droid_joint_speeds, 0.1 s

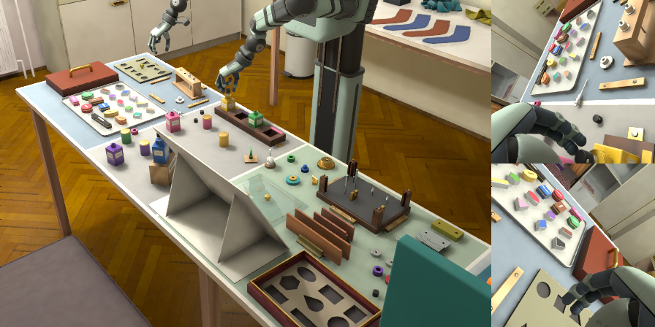R joints 154 54 -30 105 -4 5 -50, 431 -513 113, 0 0 -100, 98 -19 0, 37, tips 13 15 105, 20 64 105, 5 64 105, -9 33 55. L joints 107 5 59 112 44 29 -24, 431 -55 103, 1 2 -100, -83 56 0, 24, tips 12 -21 105, 19 -58 105, 6 -59 105, -8 -34 51. Torso joints 744. Base. Camera 1495 1325 942, -53 -64 -56, -77 64 0

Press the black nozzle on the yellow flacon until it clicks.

[0.00, 0.00, 0.00, 0.00, 0.00, 0.00, 0.00, 0.54, 0.000, 0.000, 0.000, 0.000, 0.000, 0.000, 0.000, 0.000, 0.000, 0.000, 0.000, 0.000, 0.00, 0.00, 0.00, 0.00, 0.00, 0.00, 0.00, 0.70, 0.000, 0.000, 0.000, 0.000, 0.000, 0.000, 0.000, 0.000, 0.000, 0.000, -0.003, 0.019, 0.000, 0.000, 0.000, 0.00]
